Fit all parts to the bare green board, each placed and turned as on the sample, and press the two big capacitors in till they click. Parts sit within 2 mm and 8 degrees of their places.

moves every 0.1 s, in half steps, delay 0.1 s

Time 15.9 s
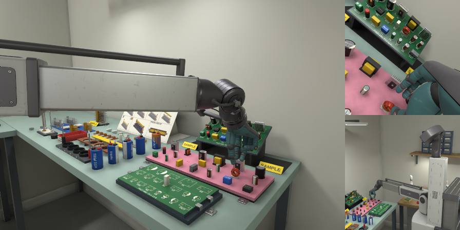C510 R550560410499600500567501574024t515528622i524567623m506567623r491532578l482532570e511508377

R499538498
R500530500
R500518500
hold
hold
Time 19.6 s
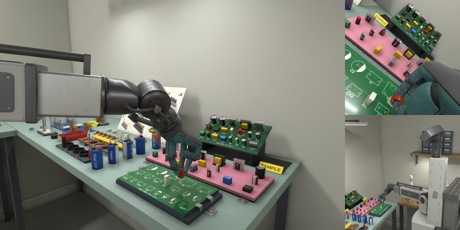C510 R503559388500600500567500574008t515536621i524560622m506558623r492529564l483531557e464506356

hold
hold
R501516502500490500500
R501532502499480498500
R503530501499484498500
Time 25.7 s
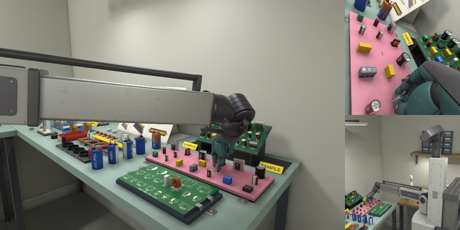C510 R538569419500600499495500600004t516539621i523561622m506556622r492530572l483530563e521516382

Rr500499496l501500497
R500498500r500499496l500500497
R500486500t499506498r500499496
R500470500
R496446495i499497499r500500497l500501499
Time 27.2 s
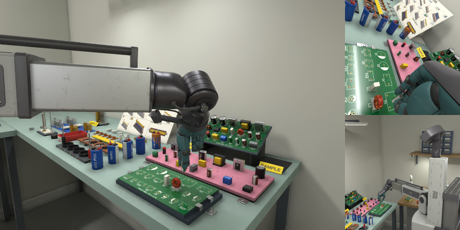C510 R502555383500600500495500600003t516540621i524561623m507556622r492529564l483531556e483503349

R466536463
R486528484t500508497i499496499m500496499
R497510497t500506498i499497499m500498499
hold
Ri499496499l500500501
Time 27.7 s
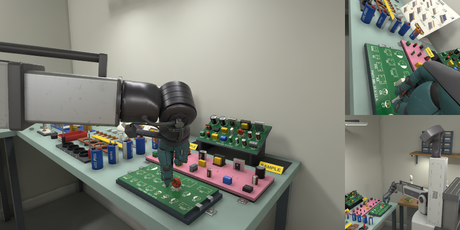C510 R497560378500600500495500600003t515540621i524561623m506555622r492529564l483531556e479507345

R500502500501502502500
R500518500506512504500
R502532499508520505500
R502528499506514504500
R500520500503506501500
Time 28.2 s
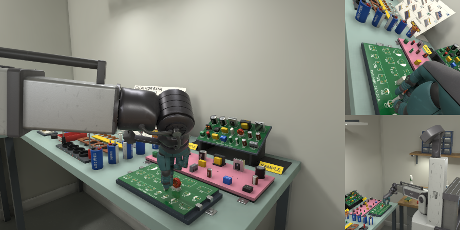C510 R497565378496600504505496600003t515540621i524561623m506555622r492529564l483531557e477512343

R501510502
hold
hold
R500504500500496500500t500505498
R502506499500494500500t500502500i500499500m500499500r500500499
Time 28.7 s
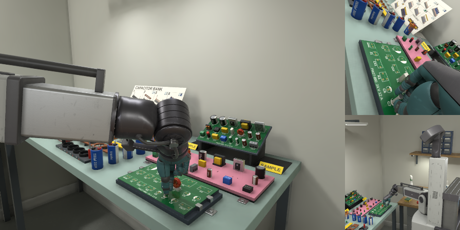C510 R497567378497600505504496600003t515540621i524561623m506555622r492529564l483531557e477514343

R503504501t500499500i500501500m500501500r500500501
R501502502r499500500
Rt500499500i500501500m500501500r500500499
Rt500499500i500501500m500502500r500500499
Rt500497500i500503500m500504500
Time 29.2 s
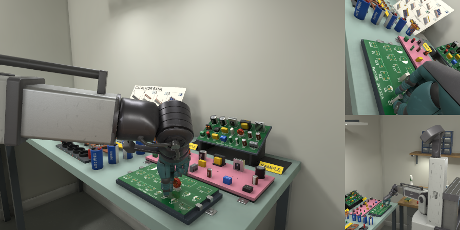C510 R497567378497600505503496600006t515538622i524563623m506556622r492529565l483531557e478514343

Rt500496500i500504500m500505500
Rt500495500m500506500r500500503l500500504
Rt500496500r499501507
R503496501i499500500r499501505l500500509
R507472502500502500500t500495500i500503500m500504501r499500503l500499507
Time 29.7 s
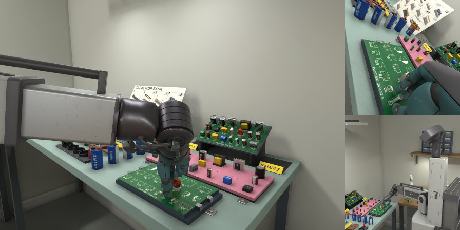C510 R497567378497600504503496600017t515533622i524567623m506563622r492529570l483531560e478514343

R517450507500506500500t500495500m500505501r500501503l500501507
R548458517497516499500i500502500r500501503l500501505
R582480528497526499500i500499500r500501503l500502504
R601494532497530499500i500498500r500501503
R603500533497532499500l500501502
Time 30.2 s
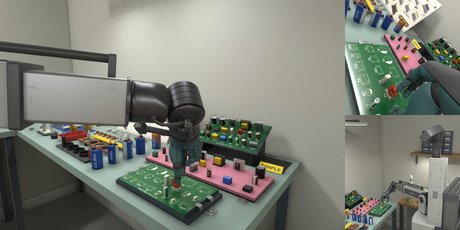C510 R513559383498600503520498598025t515528622i524568623m506568623r492531577l482532569e488507348

R604500535499532498500
R604500535499532498500l500500502
R604502535497534499500
R604502535497534499500
R604500535497534497500
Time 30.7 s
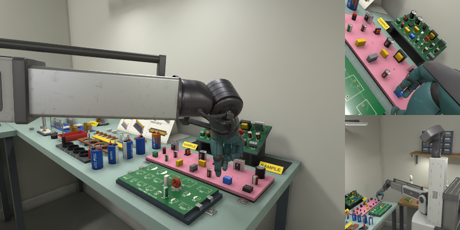C510 R541559393498600501549500587025t515528622i524568623m506568623r492532578l481532571e508507359

R601502534499532496500
R584506527499526498500
R560512519499520498500
R531510510
hold
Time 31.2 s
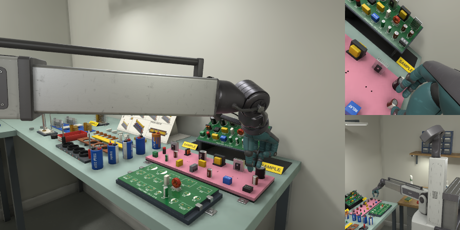C510 R560561399499600500566501575025t515528622i524568623m506568623r492532578l481532571e522508368

hold
hold
R500518500
R499538498498502501500
R499538498
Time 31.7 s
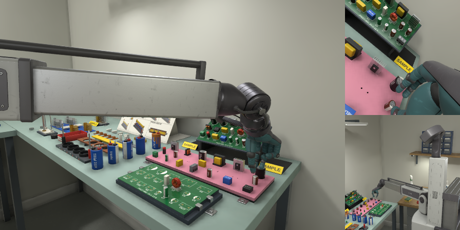C510 R561563399499600500567500575025t515528622i524568623m506568623r492532578l481532571e522511368

R500530500500500500500
R500516500
hold
R500500500
Rt500503500i500496500m500495499
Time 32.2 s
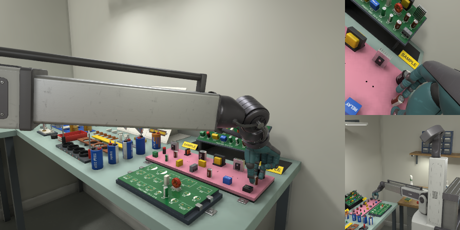C510 R560569398499600500567501574025t515528622i524568623m506568623r492532578l481532571e522515368

Rt500504501i500495500m500494500
Rt500504500i500494499
Rt500504500i500495499m500495500
Rt500501499i500499500m500499499
Rt500505498i499499500m500498499r500499498l501500499
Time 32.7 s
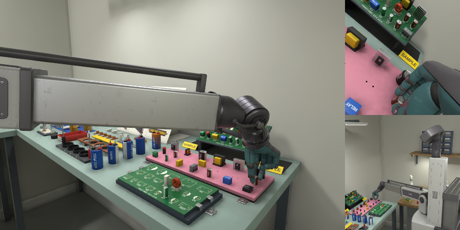C510 R560569399499600500567501574013t515533622i524561622m506561623r492532578l481532571e522515368

Rt500501500i500502500m500499500r499500500l501500500
Rt500502501i500498500
Rt500501500m500499500
Rt501506497i499496499m500497498r500499496l501500497
R500502500t501505498i499498500l502499496
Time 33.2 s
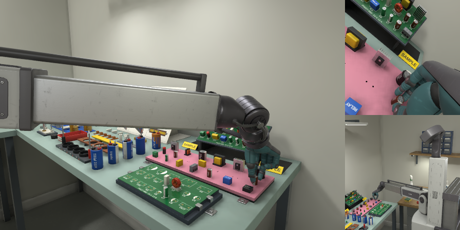C510 R560569399499600500567501574010t515535621i524560622m506560623r491531577l482532570e522515368

R500504500t501506498i500498500r501499496
Ri500497499r500499496l502500496
Rt500506498i500496499r500499496l502500496
Rm500497499r500499496l501500496
Rr500499496l501499496
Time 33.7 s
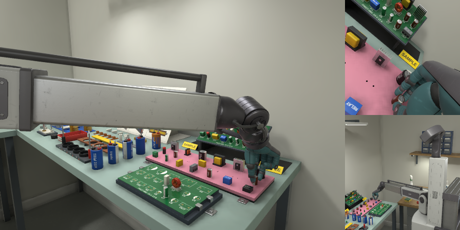C510 R560569398499600500567501574009t515536621i524560622m506559622r492529571l483531562e522515368

Rr500499496
R500494500r500499496l501500497
R500480500r500499496
R493466498500508500500
R480456490500522500500
R462464482500538500500
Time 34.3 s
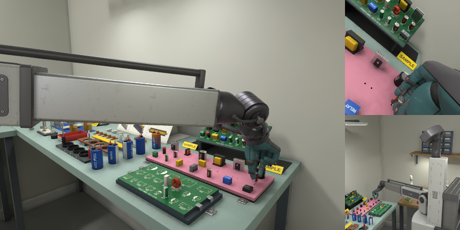C510 R558563397499600500573501569009t515536621i524560622m506559622r492528566l483530558e518509368

R446482475500554500500
R436496470500564500500t501507498i499495499m500496499r500501498l500501499
R433500469500566500500t501509498
R434500471498568501500t501509497i499494499r500500497
R434502471498568501500t501510496i499494498m500494498r500500497
